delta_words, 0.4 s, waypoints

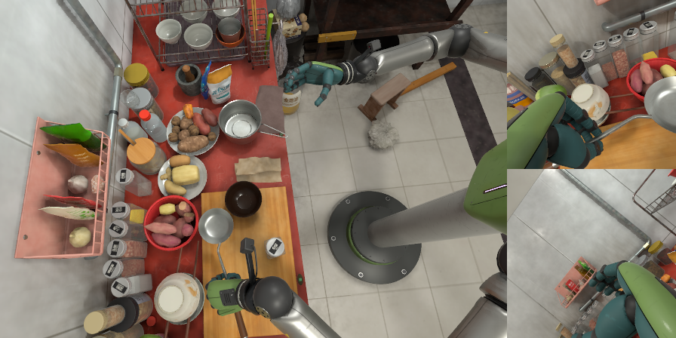R 109 643 418, -51 -12 -85, -84 -17 52, 72, tips 15 3 124, 21 90 125, 4 90 125, -12 91 122, -27 90 109. L -99 772 -39, -5 98 21, 95 -1 30, 2, tips 15 -35 124, 21 -52 126, 4 -52 124, -12 -51 122, -27 -50 109. Camera 970, -3 95 31, 100 3 0

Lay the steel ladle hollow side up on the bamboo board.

R right 0 open 1t500500500i500500500m500500500r500499500l500502500 L left 4 down 97 near 13 tipnear 2 ccw 1 close 2t501485495i499511496m500502499r499501500l500500500
